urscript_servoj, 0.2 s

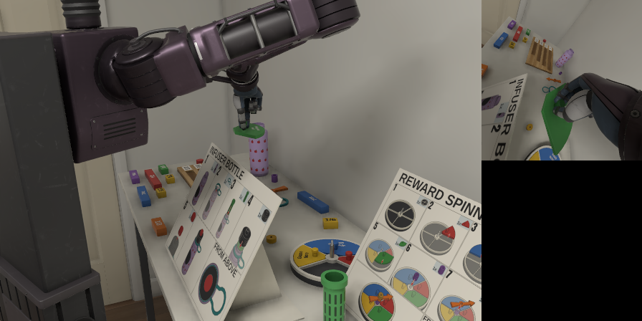R joints 114 43 -118 135 59 -51 68, 406 -40 323, 0 0 -100, 79 62 0, 5, tips 13 31 104, 20 48 105, 6 49 105, -9 36 47, -18 35 43. Torso joints 749. Base. Camera -388 -830 596, 67 68 -31, 70 -71 -5
servoj([1.9910, 0.7428, -2.0522, 2.3646, 1.0254, -0.8842, 1.1934])
rq_move(240)
set_thumb([0.013, 0.031, 0.104])
set_index([0.020, 0.048, 0.105])
set_middle([0.006, 0.049, 0.105])
set_ring([-0.009, 0.036, 0.047])
set_little([-0.018, 0.035, 0.043])
set_torso([0.749])
set_base([0.000, 0.000, 0.0000])

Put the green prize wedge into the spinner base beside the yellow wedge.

servoj([1.9825, 0.7568, -2.0574, 2.2996, 1.0319, -0.8850, 1.1831])
rq_move(255)
set_thumb([0.014, 0.040, 0.101])
set_index([0.019, 0.043, 0.103])
set_middle([0.005, 0.044, 0.103])
set_ring([-0.009, 0.036, 0.046])
set_base([0.000, 0.000, 0.0002])
